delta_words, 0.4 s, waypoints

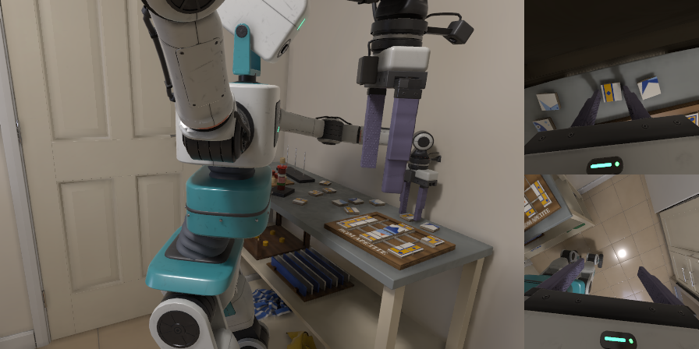R 178 114 475, 0 100 0, -9 0 -100, 128. L 535 412 1084, 0 100 0, 40 0 -92, 54. Base. Camera 433, 1 26 97, 100 -4 0

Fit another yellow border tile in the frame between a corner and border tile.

R right 0 L down 1 tipaway 0 close 14 B500500500
